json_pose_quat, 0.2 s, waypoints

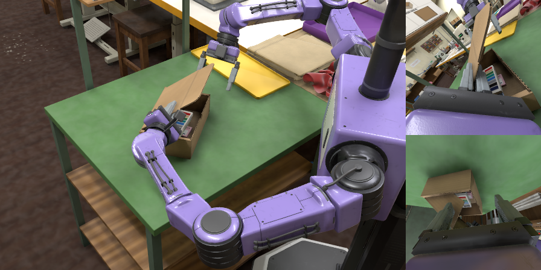R 479 -232 124, 14 56 -82, -99 7 -12, 94. L 549 -40 142, 3 -100 -9, -63 5 -77, 9. Base. Camera 226 894 884, 18 -74 -65, -96 -26 3
{"right": {"position": [0.479, -0.232, 0.124], "rotation": [0.255, -0.661, 0.687, 0.160], "gripper": 0.094}, "left": {"position": [0.549, -0.040, 0.142], "rotation": [0.217, 0.257, -0.692, 0.639], "gripper": 0.009}, "base": [0.000, 0.000, 0.000]}

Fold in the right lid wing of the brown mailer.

{"right": {"position": [0.494, -0.242, 0.176], "rotation": [0.187, -0.682, 0.697, 0.120]}, "left": {"position": [0.541, -0.039, 0.126], "rotation": [0.176, 0.215, -0.704, 0.653], "gripper": 0.000}}
